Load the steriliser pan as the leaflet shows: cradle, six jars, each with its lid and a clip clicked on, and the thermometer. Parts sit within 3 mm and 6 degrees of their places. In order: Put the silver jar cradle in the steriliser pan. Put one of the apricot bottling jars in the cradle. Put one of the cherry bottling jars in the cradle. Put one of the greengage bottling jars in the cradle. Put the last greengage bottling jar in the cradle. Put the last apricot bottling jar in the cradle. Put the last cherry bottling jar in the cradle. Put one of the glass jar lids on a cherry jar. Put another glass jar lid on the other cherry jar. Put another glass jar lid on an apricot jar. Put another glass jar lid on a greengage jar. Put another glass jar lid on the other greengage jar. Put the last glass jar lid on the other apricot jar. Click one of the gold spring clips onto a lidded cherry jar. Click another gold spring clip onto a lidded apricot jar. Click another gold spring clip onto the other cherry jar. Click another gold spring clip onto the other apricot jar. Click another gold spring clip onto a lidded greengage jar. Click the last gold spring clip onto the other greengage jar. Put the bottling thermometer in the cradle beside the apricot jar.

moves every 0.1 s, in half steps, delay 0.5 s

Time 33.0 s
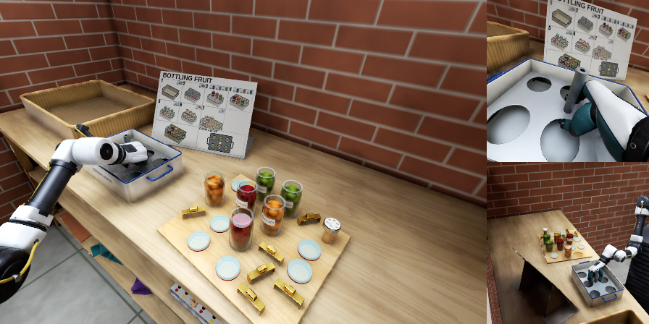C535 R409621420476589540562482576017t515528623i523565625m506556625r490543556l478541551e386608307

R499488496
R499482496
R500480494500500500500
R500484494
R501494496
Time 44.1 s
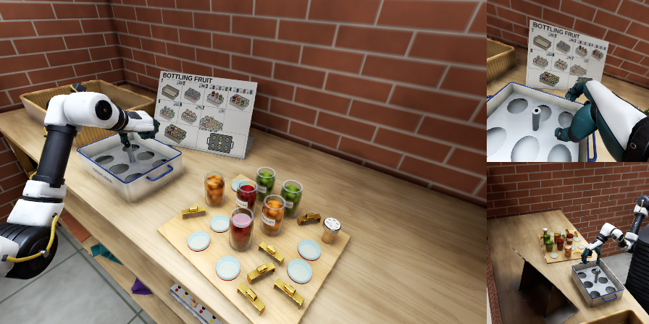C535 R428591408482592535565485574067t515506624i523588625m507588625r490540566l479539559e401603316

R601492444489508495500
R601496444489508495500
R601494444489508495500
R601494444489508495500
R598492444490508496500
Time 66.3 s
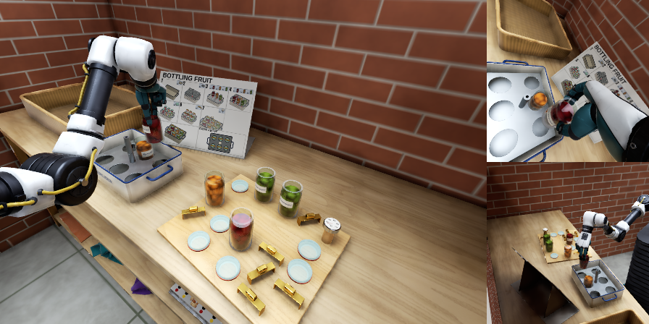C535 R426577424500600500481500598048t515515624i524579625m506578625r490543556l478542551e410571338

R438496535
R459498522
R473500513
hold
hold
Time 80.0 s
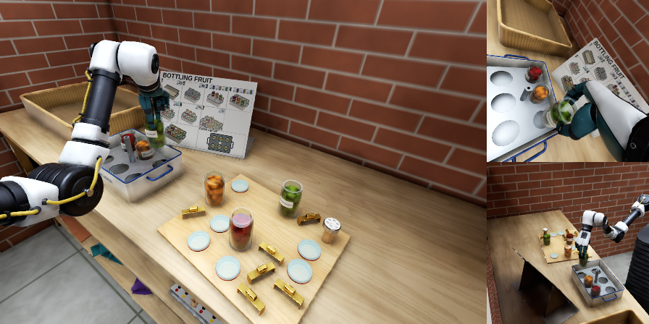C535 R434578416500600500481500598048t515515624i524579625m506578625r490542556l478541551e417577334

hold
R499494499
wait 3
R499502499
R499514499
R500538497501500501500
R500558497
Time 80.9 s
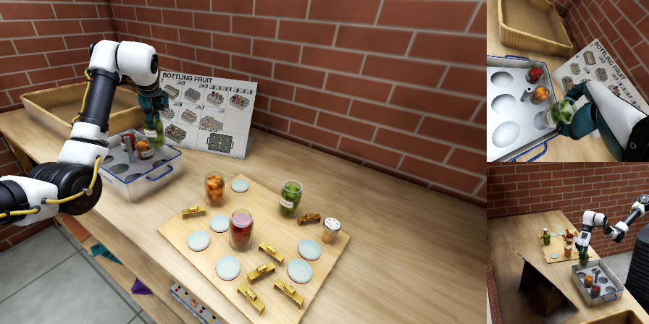C535 R434578417500600500480500598048t515515624i524579625m506578625r490542556l478541551e417577334

R500572497501500501500
R499576499
R497568497
R497556497
R497538497
R499524499
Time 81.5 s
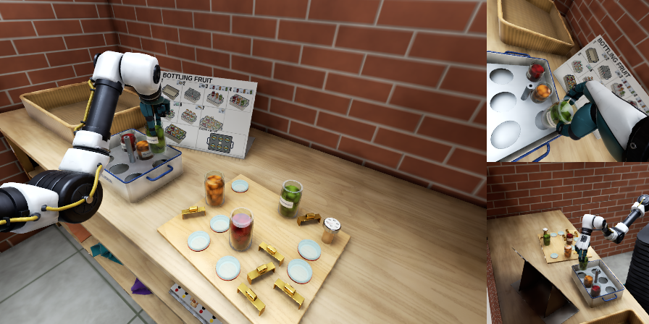C535 R434588417500600501480499598048t515515624i524579625m506578625r490542556l478541551e417583330

R499514499
R497508497
R497504497
hold
hold
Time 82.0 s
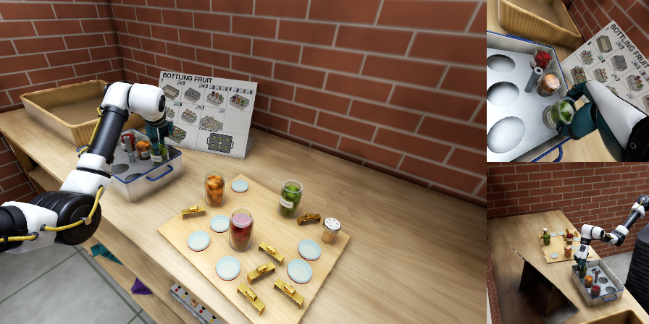C535 R434603417499600501480499598048t515515624i524579625m506578625r490542556l478541551e417589326

hold
R497496497t500512498i499493499m500493498
Rt499500500i500499500m500499500
Rt500498500i500502500m500502500
Rt500497500i500505500m500505500
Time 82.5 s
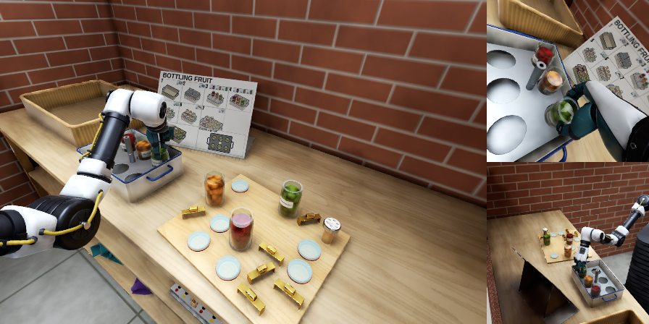C535 R434606417499600501480499598048t515515624i524579625m506578625r490542556l478541551e417590325

Rt501497500
R499496499i500502500
Rr500499502l500499501
Rr500499504l500499503
Rt499500500r500499507
Rr500499506l501499505
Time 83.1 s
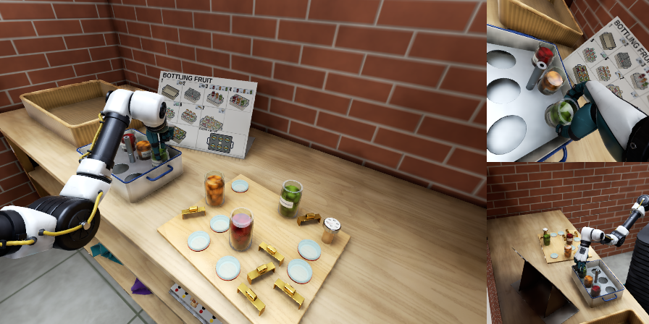C535 R434605417499600501480499598056t515511624i524583625m506582625r490542556l478541551e417590325

Rt500501500
Rt500501500r500499503l500500503
Rr500500502l500500502
R497494497t500499500i500501500m500501500r500500502l500500502
R497486497
R500472497t500495500i500505500m500505500
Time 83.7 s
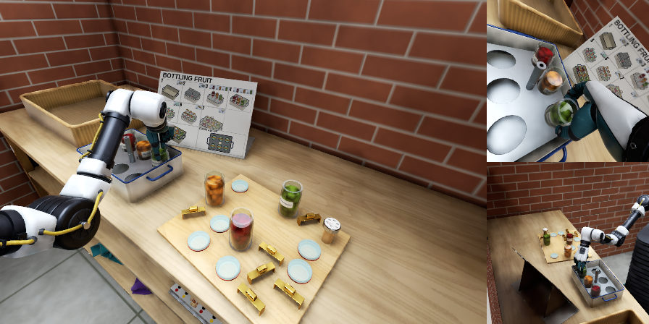C535 R434606417499600501480499598058t515510624i524583625m506583625r490540563l478540555e417590325

R507454496500502500500i500505500l501500501
R517444491500504500500
R541452481500510500500
R566470469500514500500
R590484459500520500500
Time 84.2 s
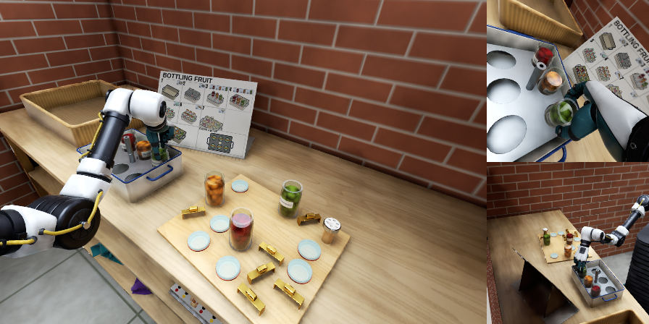C535 R434604417499600501480499598061t515509624i524584625m506585625r490540566l478540559e417590326

R602488454500522500500
R608490451500524500500
R609490453500524500500
R607490453500524500500
R607488453500524500500
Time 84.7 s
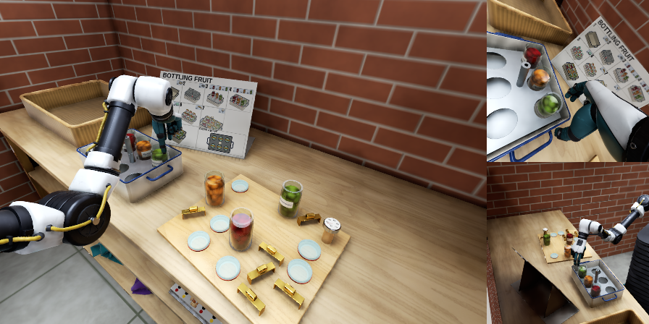C535 R446595411499600501490499599067t515506624i524588625m506588625r490540566l479540559e426587324

R607490453499524499500
R607490453499524499500
R607490453501524499500
R608490451501524499500
R608490451500522500500
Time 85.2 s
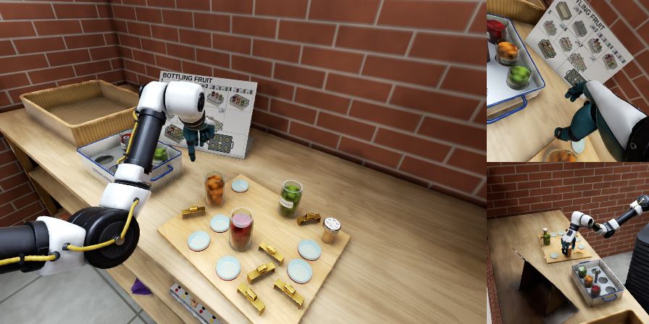C535 R474593400499600501510499599067t515506624i524588625m506588625r490540566l479540559e445585313

R607488453499524499500
R607488453499524499500
R605490451499524499500
R604488453501522499500
R600490454501522499500
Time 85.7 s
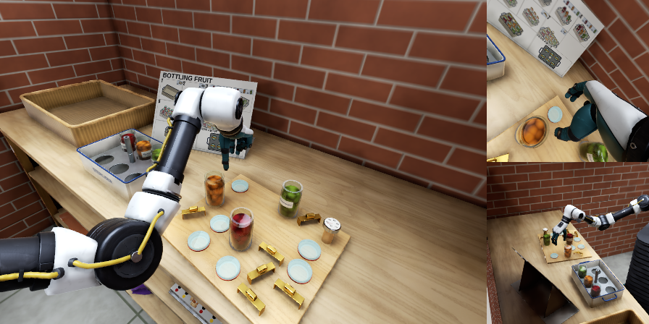C535 R501592388500600501530499595067t515506624i524588625m506588625r490540566l479540559e458579302

R588492460500520497500
R570498468499516499500
R543508478499510499500
R521514487501506499500
R507514493
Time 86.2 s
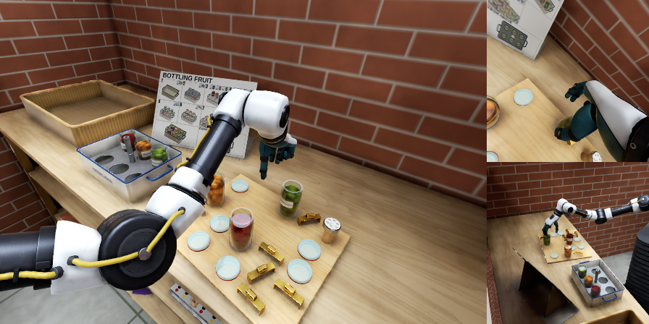C535 R527590377500600501548500588067t515506624i524588625m506588625r490540566l479540559e465569300

R501506496
R497500497
hold
hold
hold
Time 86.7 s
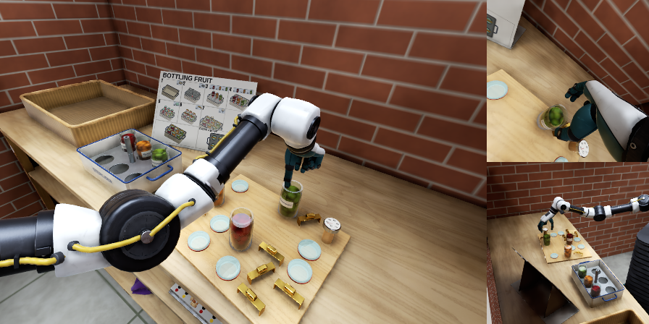C535 R539593372500600501555500583067t515506624i524588625m506588625r490540566l479540559e466564302

hold
hold
hold
R496494496
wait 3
R494504497t500503500i500498500m500498500
R494514497t501511500i499495500m500495499r500500498l500500499
R494530497t500505500i500498500m500498500r500501500l500499500
R496540496t500512499i500494500m500494499r500501498l500500498
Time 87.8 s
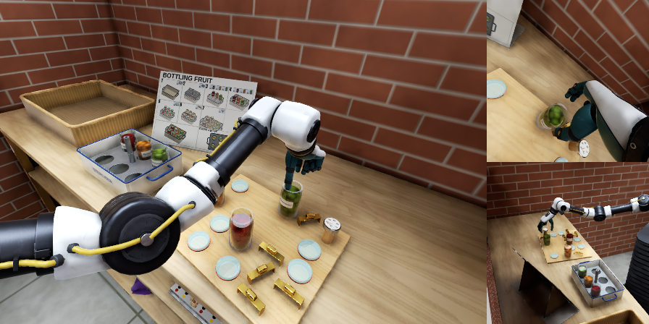C535 R539594372500600501555499583067t515506624i524588625m506588625r490540566l479540559e466565302

R496538496t499495500i500501500m500501500r500500501l500500501
R496530496499500499500i500501500m500501500l500500501
R496520499t500492500
R496514499t500497500
R497504497
hold
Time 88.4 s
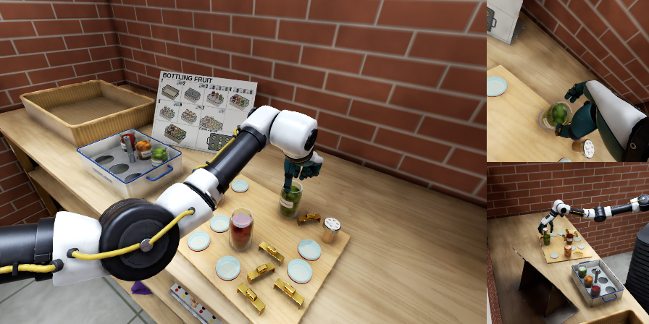C535 R539599372500600501555499583056t515514624i524584625m506584625r490541565l479539559e465567301

hold
Rt500505500i500495500m500495500
hold
Rt500505500i500495500m500495500
Rt500504500i500495500m500495500
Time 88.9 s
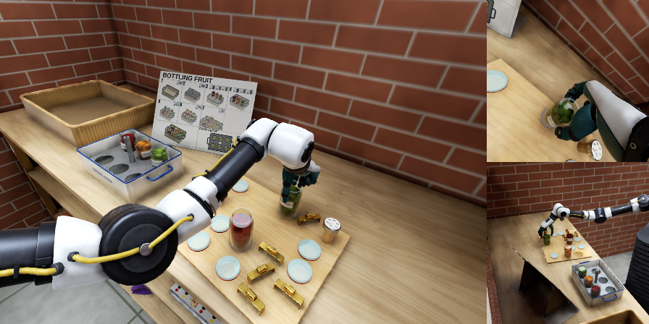C535 R539605372500600500555500583063t515508624i524585625m506585625r490540566l478539560e465569300

Rt500504500i500501500m500495500
Rt500503500i500498500m500499500
Rt501512499i499494500m500496499r500500498l500500498
Rt502521497i499489499m500491498r500500497l501500497
Rt502523496i499489498m500489497
Rt502524495i499487498m500487497r500500497l501501497
Ri499486498r500500497
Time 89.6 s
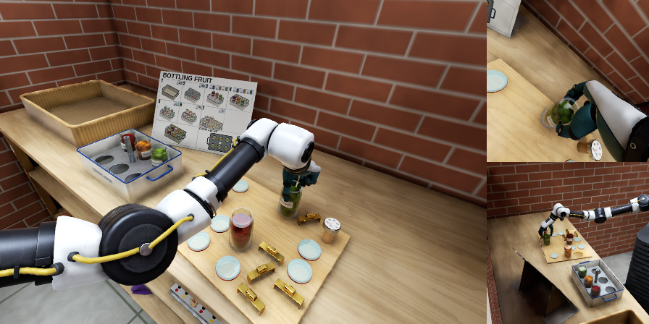C535 R539605372501600500555500583052t515513625i524581625m506580625r490540566l478539560e465569300

Rl501500498
Rr500500497l500500498
R494494497
R494484497i499487498r500501497l500500498
R490472499
R476448502500494500500r500501498l500501498
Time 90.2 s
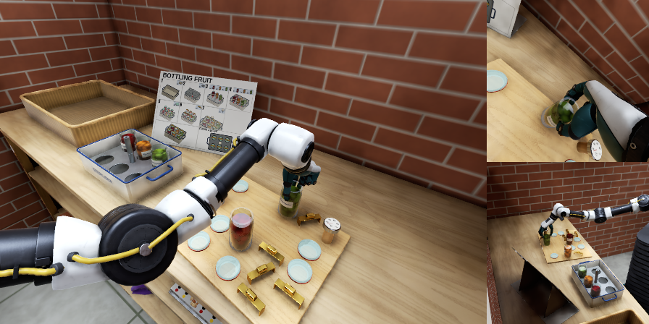C535 R539605372501600500555500583049t515515624i524579625m507578625r490540561l479540555e465569300

R453434508500488500500
R428424517500480500500
R408428523501476501500r500501499l500501499
R397428526501472501500
R394432526500470500500
R393432527500470500500r499502499
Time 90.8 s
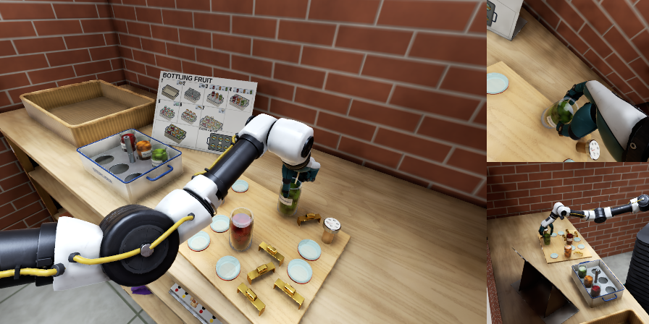C535 R536600373500600500553500585048t515515624i524579625m507578625r490541557l479540552e466569299

R392436529499470501500
R389448532500468503500
R383464535501466501500
R386478532501468501500
R389484529500470500500
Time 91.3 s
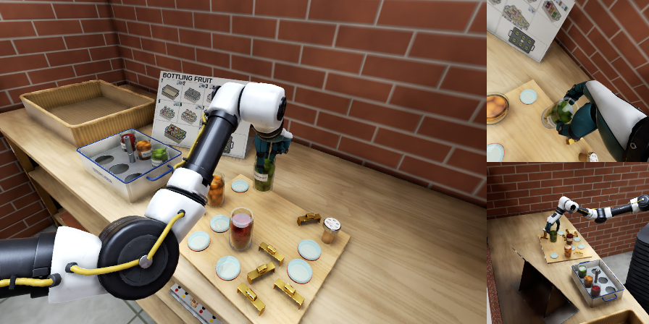C535 R514584379501600500534500594048t515515624i524579625m507578625r490542556l478542551e465571298

R404486524499474501500
R423488520499478501500
R449490512500486500500
R468490508500490500500
R484492502
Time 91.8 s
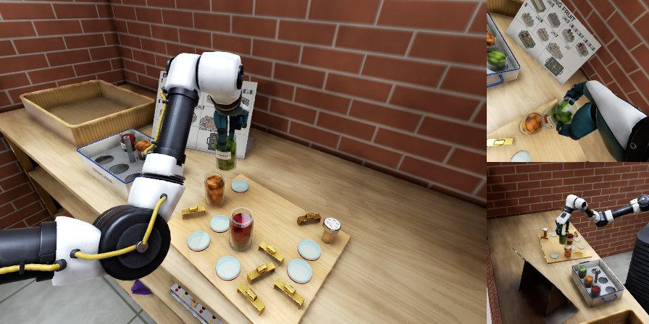C535 R487575387501600500508500600048t515515624i524579625m507578625r490543556l478542551e457575307

hold
hold
hold
hold
hold
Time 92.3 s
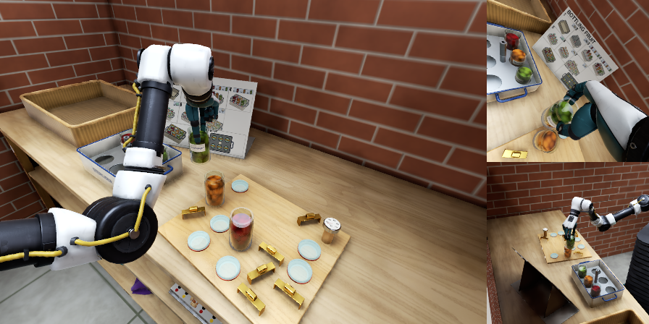C535 R473574392501600500494500600048t515515624i524579625m507578625r490543556l478542551e452577312

R497496500
hold
hold
hold
B500501500
B501507497
